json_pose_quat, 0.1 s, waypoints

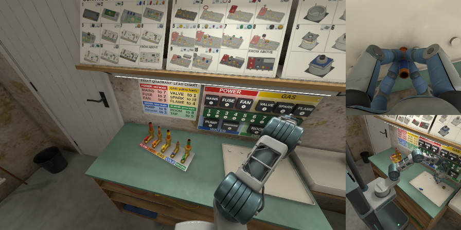R 608 -298 48, 0 0 -100, 91 42 0, 10, tips 0 -14 157, 15 0 157, 0 15 157, -14 0 157. Base. Camera 25 180 735, 78 15 -61, 19 -98 0
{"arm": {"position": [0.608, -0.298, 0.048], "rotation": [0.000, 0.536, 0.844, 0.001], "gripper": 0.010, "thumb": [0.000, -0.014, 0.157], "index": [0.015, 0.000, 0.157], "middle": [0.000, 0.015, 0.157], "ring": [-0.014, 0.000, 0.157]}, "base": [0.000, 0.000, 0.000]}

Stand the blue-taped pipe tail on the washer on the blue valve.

{"arm": {"position": [0.608, -0.297, 0.066], "rotation": [0.001, 0.535, 0.845, -0.001], "gripper": 0.000, "thumb": [0.000, -0.007, 0.153], "index": [0.005, 0.000, 0.152], "middle": [0.000, 0.004, 0.151], "ring": [-0.004, 0.000, 0.151]}}
